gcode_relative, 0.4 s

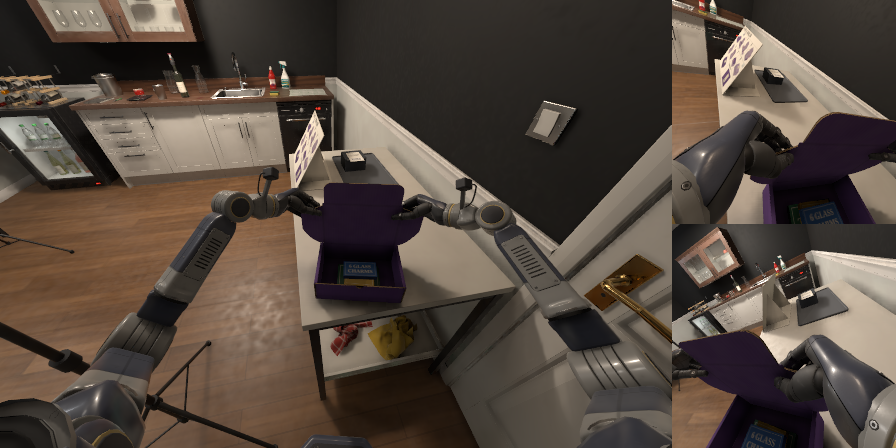R 632 -141 196, 1 87 -49, 100 -1 1, 0, tips 16 41 124, 21 52 125, 4 52 124, -12 52 121, -27 51 109. L 632 84 203, 9 -81 -57, -99 -11 0, 0, tips 16 -40 124, 22 -52 126, 3 -52 125, -13 -51 122, -27 -50 109. Base. Head 3 40. Camera 116 4 594, 76 4 -65, 5 -100 0

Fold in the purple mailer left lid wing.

T1 M100 (index) -0.3 -0.6 -1.1
T2 G91 G1 X-4.8 Y-1.3 Z-0.5 A0.3 B0.1 C16.7 S0.0
